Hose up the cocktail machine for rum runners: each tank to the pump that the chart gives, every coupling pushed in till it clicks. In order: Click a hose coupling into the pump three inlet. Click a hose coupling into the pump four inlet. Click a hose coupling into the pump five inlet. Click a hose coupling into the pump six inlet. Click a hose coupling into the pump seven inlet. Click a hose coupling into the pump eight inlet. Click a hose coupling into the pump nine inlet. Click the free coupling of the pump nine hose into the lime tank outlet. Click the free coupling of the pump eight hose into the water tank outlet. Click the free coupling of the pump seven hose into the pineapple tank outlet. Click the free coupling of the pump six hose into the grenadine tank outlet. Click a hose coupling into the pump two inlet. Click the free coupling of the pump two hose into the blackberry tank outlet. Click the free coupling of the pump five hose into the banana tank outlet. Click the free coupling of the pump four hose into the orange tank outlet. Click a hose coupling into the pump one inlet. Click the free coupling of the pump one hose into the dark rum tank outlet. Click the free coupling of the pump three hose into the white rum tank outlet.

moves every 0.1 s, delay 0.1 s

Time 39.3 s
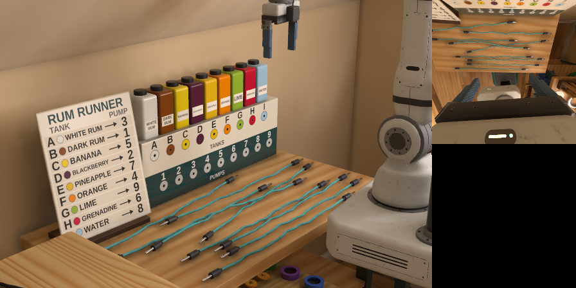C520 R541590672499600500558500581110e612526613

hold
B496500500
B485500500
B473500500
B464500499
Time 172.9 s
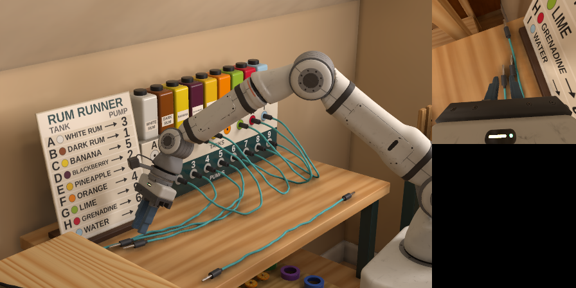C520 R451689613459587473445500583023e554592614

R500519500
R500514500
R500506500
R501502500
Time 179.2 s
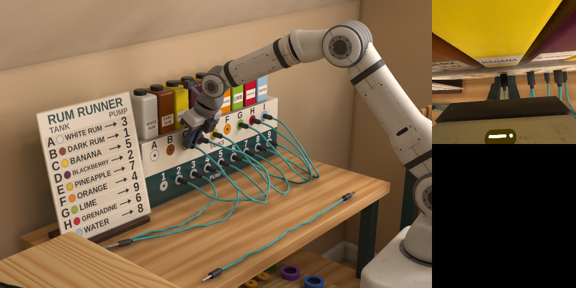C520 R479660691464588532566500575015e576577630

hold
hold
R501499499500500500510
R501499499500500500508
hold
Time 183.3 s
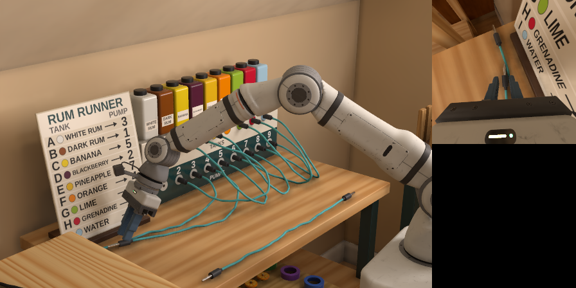C520 R441693613457587475450500587023e548600614

R504503494
R503503495500501501500
R501507498
R500506499500500500500
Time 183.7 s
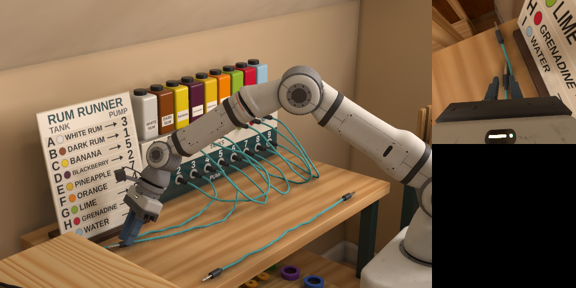C520 R442695612456587476451500587023e548600613

hold
hold
hold
hold
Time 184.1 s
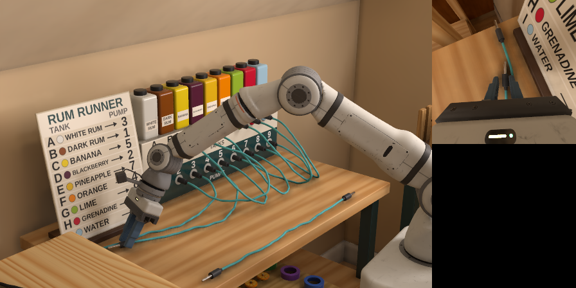C520 R442696612456587476451499587023e548600613

hold
hold
hold
R500502500500500500477
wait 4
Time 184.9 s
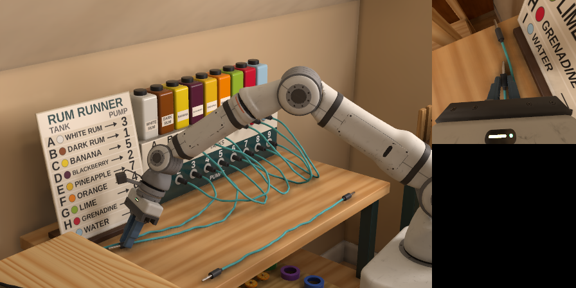C520 R442697612456587476451499587015e548600613

hold
R500494500
R499482500500501499500
R500466501500503500500
R502454503500506500500
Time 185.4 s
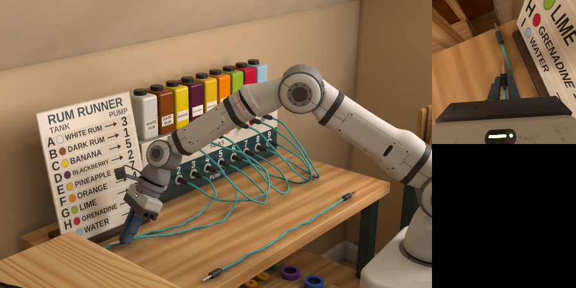C520 R442692612456587476452500588015e548599613

R510450513500510500500
R520452527500513500500
R532460540500516500500
R539470548500517499500
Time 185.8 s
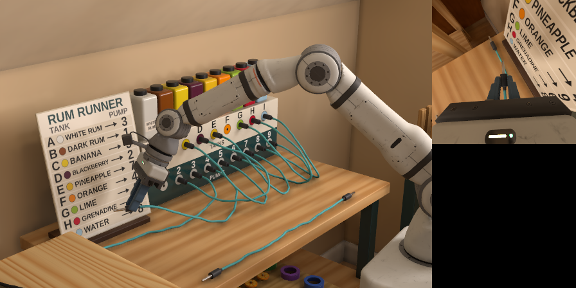C520 R448672620453586483466499594015e558587613

R541478551500517499500
R542481552500517499500
R543480552500518500500
R544480552500518500500
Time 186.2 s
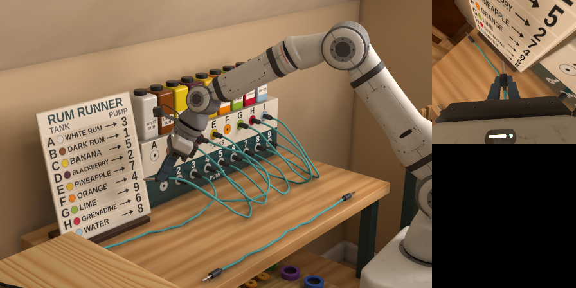C520 R465662641450587495490500600015e573575617

R543480552501517499500
R543481552501517499500
R543483553500518499500
R545486554500518499500
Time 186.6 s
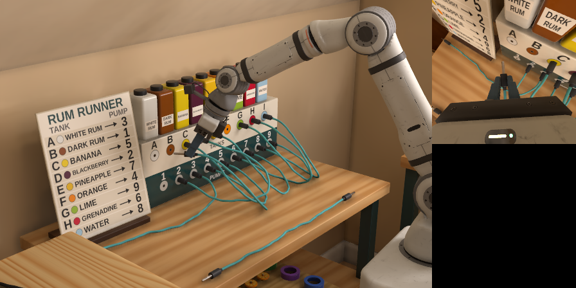C520 R483654663451587508516500599015e587567620

R545490554500518499500
R545493554501518500500
R545494554501518500500
R546495554501519499500
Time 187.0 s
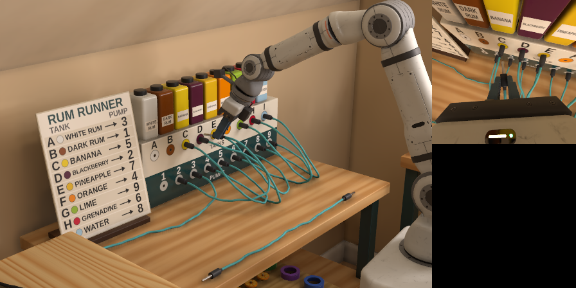C520 R502650686454587520541500591015e597564623

R543498555500518499500
R536504555500517499500
R522514549500513500500
R504524537501508500500
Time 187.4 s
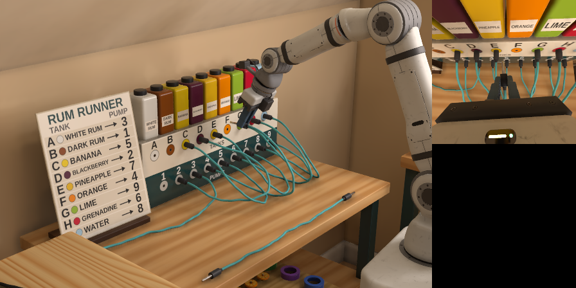C520 R518650708461587530562500578015e601563628

R493527524501504500500
R490522513501502500500
R494513506
hold
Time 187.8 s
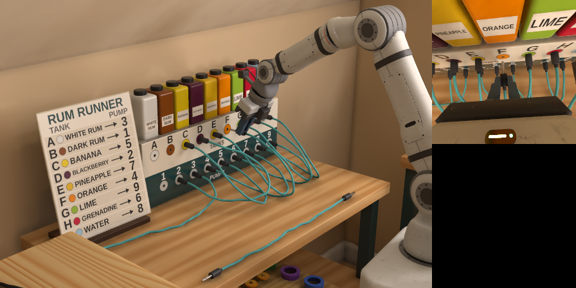C520 R516660717463587533567500575015e596569637

hold
hold
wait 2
R499499502
R497498505
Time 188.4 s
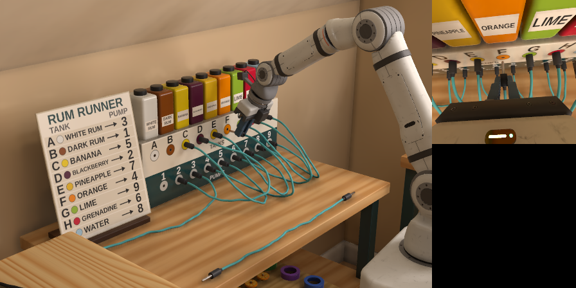C520 R516660718463587533566500575015e595569637

R495498506
R494500506
R492500507
R491500509
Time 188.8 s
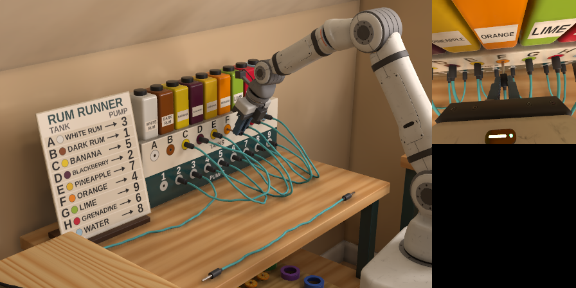C520 R514660720463587533566500575015e593570639

R490500509
R489500511
R488500511
R488500511
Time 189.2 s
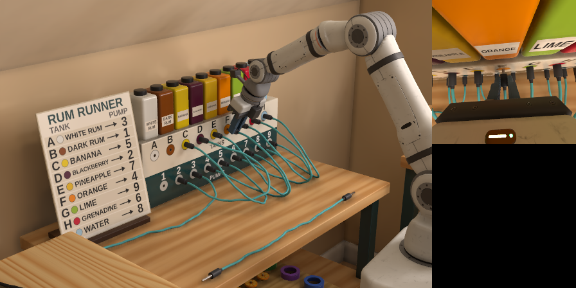C520 R511660723463587532566500575015e591573642

R490500509
hold
R498500502
R501500499
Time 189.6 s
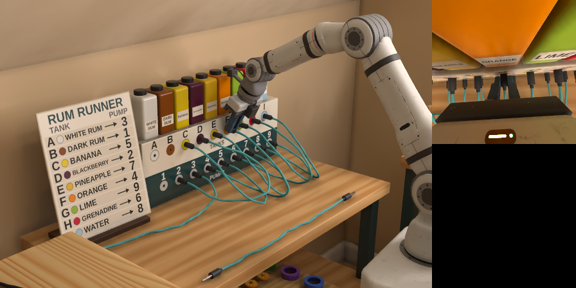C520 R509660724464587532566500575015e589575643

hold
hold
hold
R501499499500500500510
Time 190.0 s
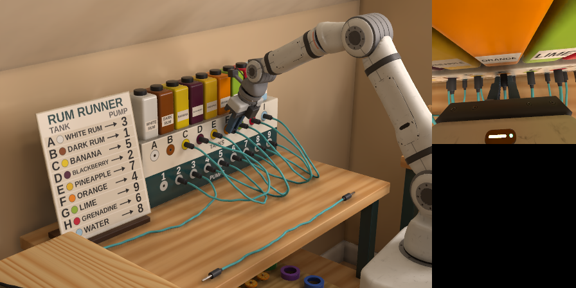C520 R509660724463587533566500575015e590574642

R501499499500500500508
hold
hold
R502494498
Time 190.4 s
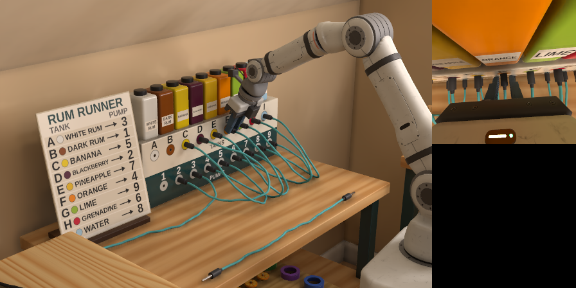C520 R509660724463587533566500575023e590574642

R504482496500499500500
R506472487500497500500
R507468474500494500500
R503476456500489500500
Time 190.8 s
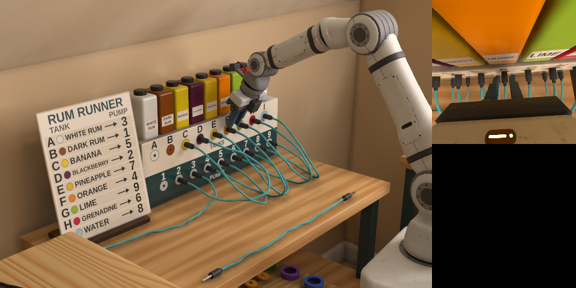C520 R511653722462587533565500576023e593571639

R498492442500483500500
R494506433499479500500
R492513431499478500500
R491514430500478500500
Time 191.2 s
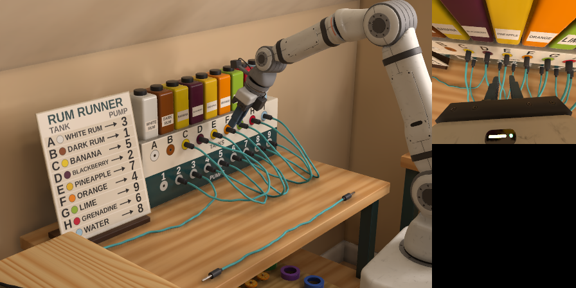C520 R511649699456587524547500588023e600564627

R491515430500478500500
R491515430499477500500
R492516430499477500500
R492516430499478500500
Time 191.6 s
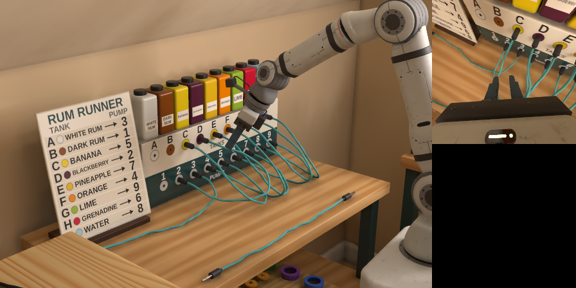C520 R507655670451586509517499599023e603560618

R492515430499478500500
R492515431499478500500
R492515431499477500500
R493516430499477500500
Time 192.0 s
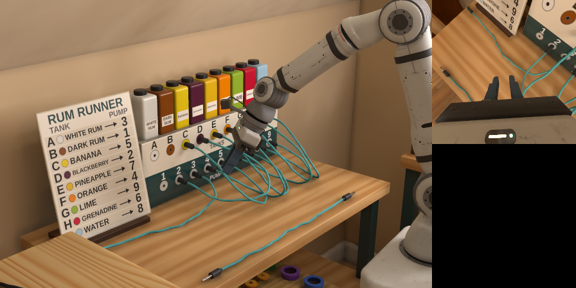C520 R504661641450587493485500599023e603560612

R493516430500478500500
R493515430500478500500
R493515430499478500500
R494517432499478500500
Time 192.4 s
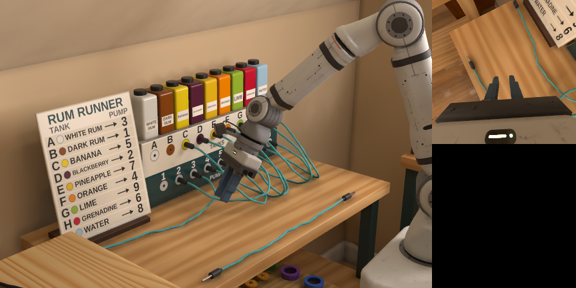C520 R501668612455587478455499589023e599560607

R494519435499479500500
R495522445499482500500
R496527459499487500500
R497527476499492500500
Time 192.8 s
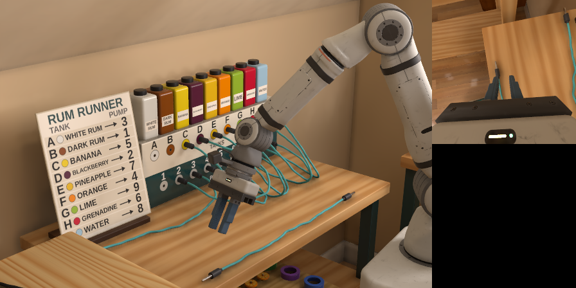C520 R499676585464587466431500572023e590563602

R499523489500496500500
R500514497500498500500
R500507499
hold
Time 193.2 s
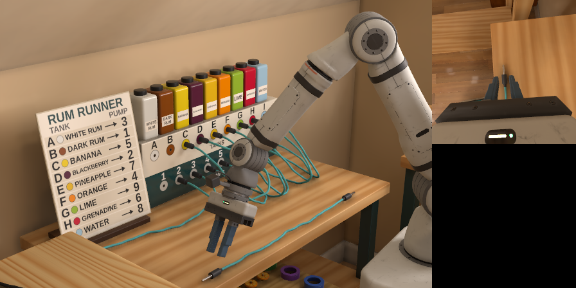C520 R499685578467587463425500566023e582567600

hold
hold
hold
R500507500
R499514499
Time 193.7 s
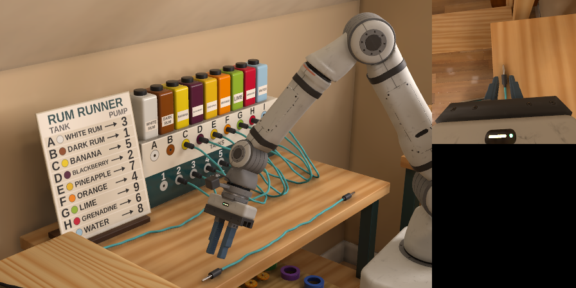C520 R499686578467587463425500566023e582568600

R499520498
R499521498
R500519499
R500514500
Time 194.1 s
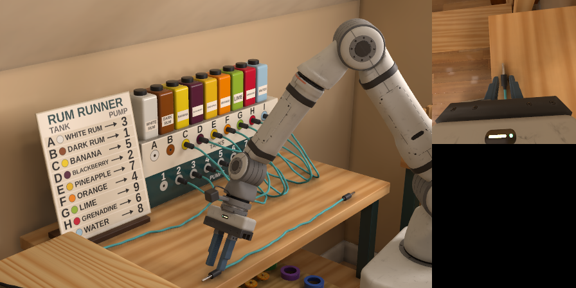C520 R498694578467587463425500566023e576571600

R500507500
hold
hold
R500500500500500500477
hold
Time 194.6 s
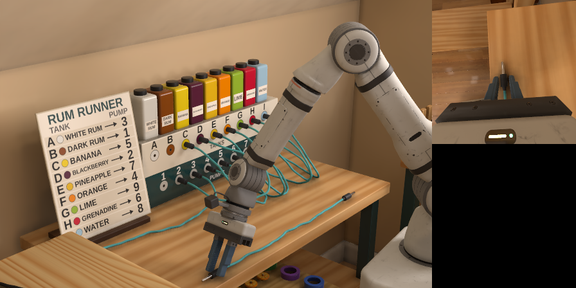C520 R498697578467587463425500566023e574572600

hold
R500499500
R500497500
R500487500
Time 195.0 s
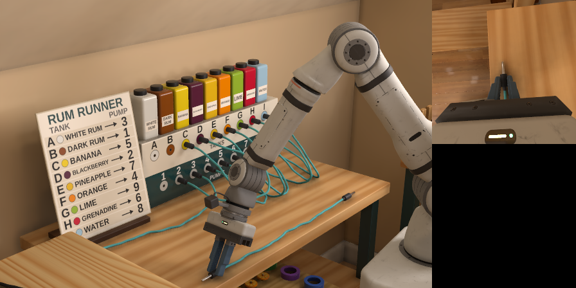C520 R498697578467587463425500566014e573573600

R499475502
R495463508
R490459518500501500500
R480468535500507500500
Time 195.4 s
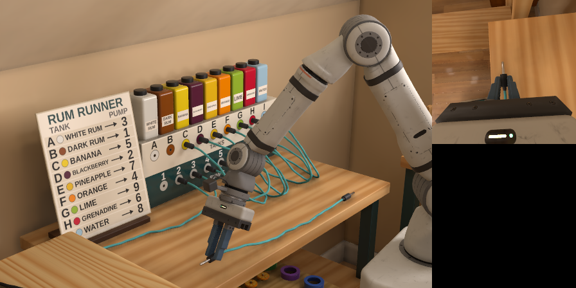C520 R497685580467587463425500566014e579569600

R472481550500515500500
R468491558500525500500
R470495559500534500500
R476496560501538500500
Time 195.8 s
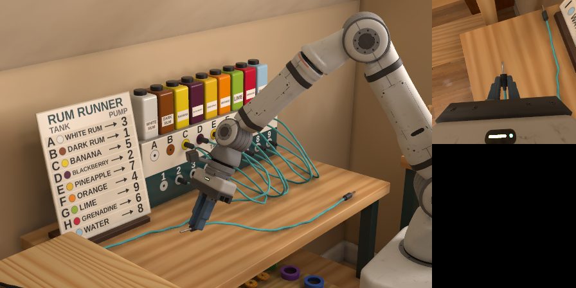C520 R485677601458587472445501584014e581568606

R482496562501539500500
R490496562501537501500
R496496560501536501500
R499497558501535500500
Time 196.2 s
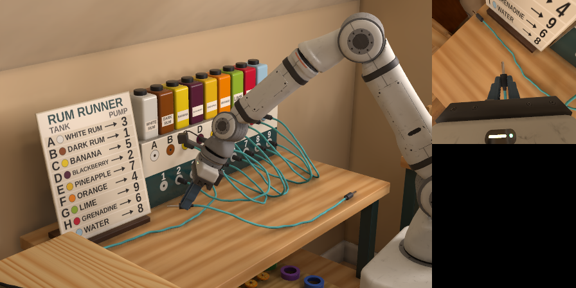C520 R479676627450587498497501600014e580569611

R500497557501535500500
R499500557501535500500
R496503559501535500500
R491511552501530500500
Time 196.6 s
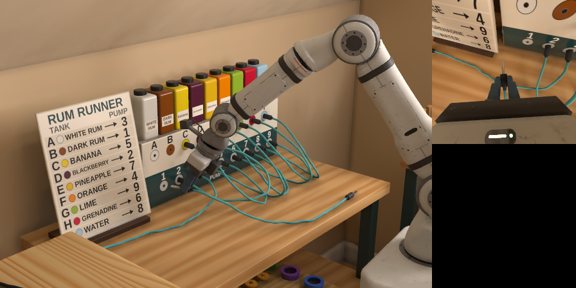C520 R478675651456587522545500589014e578571615

R487520540501520500500
R487523525500511500500
R489519514
R493512506
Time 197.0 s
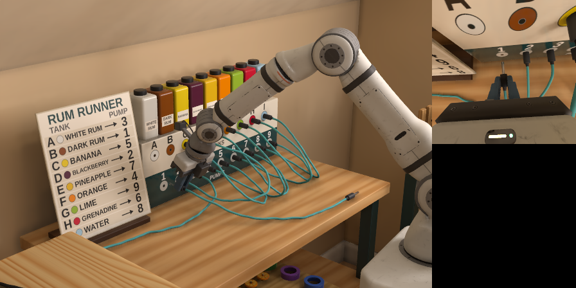C520 R473683666463587533567500574014e568579621

hold
hold
hold
R500500500
hold
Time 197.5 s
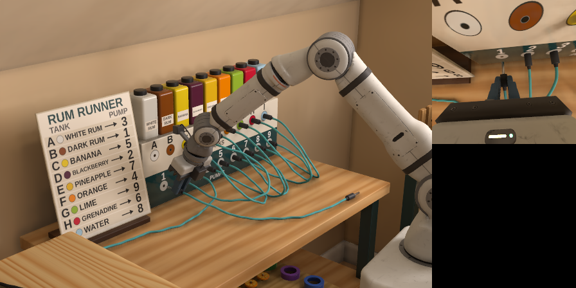C520 R472685667463587533567500574014e566582622

hold
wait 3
R498500501
R495500503
R493500506
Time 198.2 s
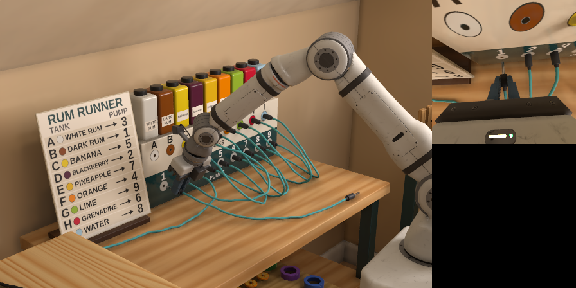C520 R471685668463587533567500574014e565582622

R492500508
R491500509
R491500509
R490499509
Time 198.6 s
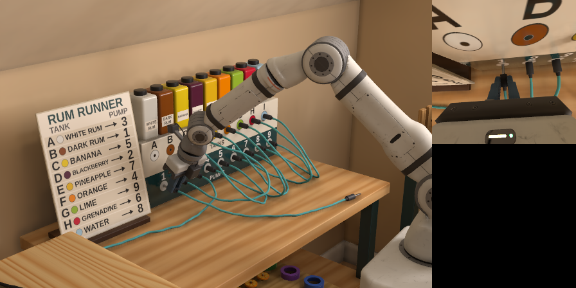C520 R467685671463587533567500574014e563585624

R489499510
R489500511
R488499511
R490500510
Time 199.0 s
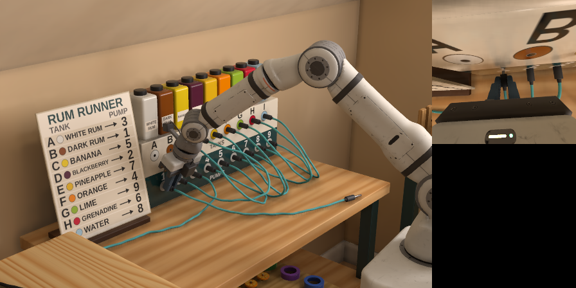C520 R465685673464588532567500574014e561588626

R495499505
R499499502
R501499499
R502499499501500501500
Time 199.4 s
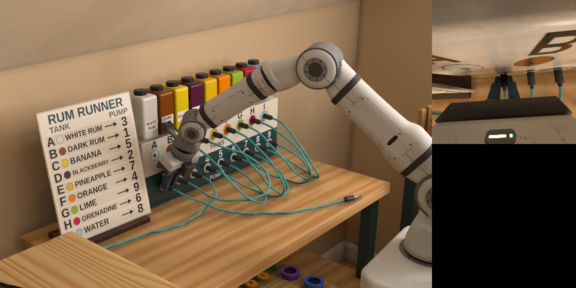C520 R464685674463587532567500574014e560588626

hold
hold
R500499500
hold
hold
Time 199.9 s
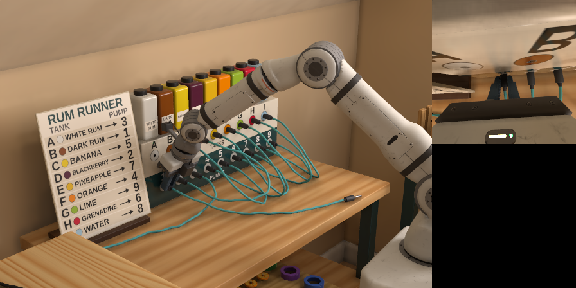C520 R464685674463587533567500574014e561588626

hold
R501499500500500500510
R501499500500500500509
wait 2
R501496499
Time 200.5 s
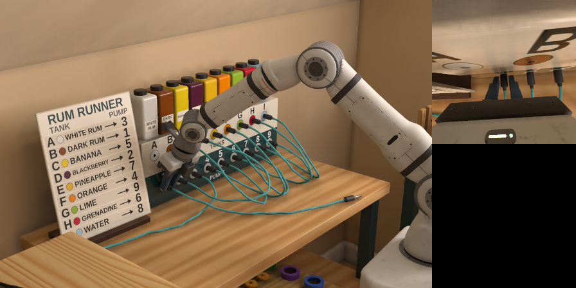C520 R464685674463587533567500574024e561588626

R503485496
R508472494500501500500
R514461494500504500500
R521454495500507500500
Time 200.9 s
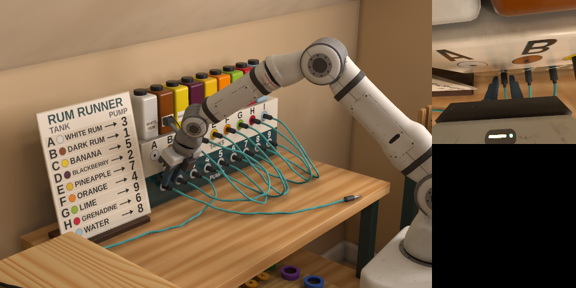C520 R465679673463587533567500574023e564584625

R531450497500512500500
R541451500500518500500
R551459503500523499500
R559473505500526499500
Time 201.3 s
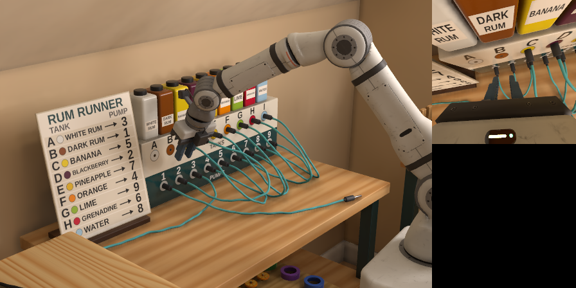C520 R478659672469587539579501562023e577573619

R565491507501528499500
R568505507501530499500
R569513507500530499500
R569515506500530499500
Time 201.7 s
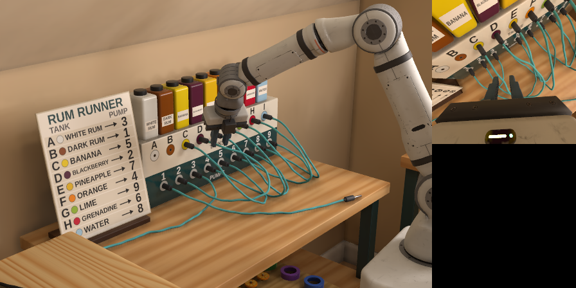C520 R504653674486587548596500527023e591564615

R570515505500530499500
R569516505501531499500
R569516505501530499500
R569516504500530499500
